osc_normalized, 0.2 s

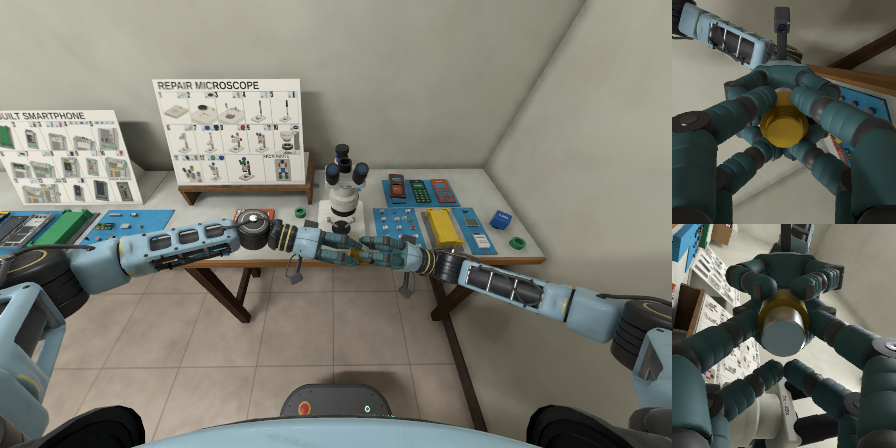R 416 -63 943, 8 96 26, -44 -20 87, 27, tips 19 -21 131, 19 21 131, -19 7 127, -19 -8 126. L 401 -40 941, -9 -95 -28, 44 22 -87, 8, tips 19 12 131, 19 -12 131, -19 -9 130, -19 10 130. Base. Head 0 50. Camera 130 -1 1370, 64 0 -77, 0 -100 0

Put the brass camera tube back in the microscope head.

[0.000, 0.000, 0.000, 0.000, 0.000, 0.000, 0.43, 0.000, -0.054, 0.007, 0.000, 0.072, 0.014, 0.000, 0.028, 0.007, 0.000, -0.032, 0.005, 0.000, 0.000, 0.000, 0.000, 0.000, 0.000, 1.00, 0.001, -0.001, -0.006, 0.000, 0.000, 0.000, 0.000, 0.005, -0.007, 0.000, 0.000, 0.000, 0.000, 0.000, 0.000, 0.000, 0.000]
